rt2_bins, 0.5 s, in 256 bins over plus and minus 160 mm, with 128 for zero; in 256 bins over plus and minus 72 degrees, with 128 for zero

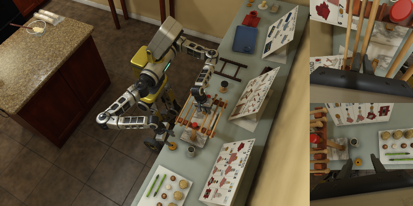R 338 -389 263, 45 8 -89, 17 -98 0, 55. L 458 -109 254, 41 1 -91, -91 -3 -41, 10. Base. Camera 633 -856 1572, -33 42 -84, 87 49 -10

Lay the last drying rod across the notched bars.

0 128 128 128 128 128 128 129 127 127 108 128 128 128 254 128 128 128
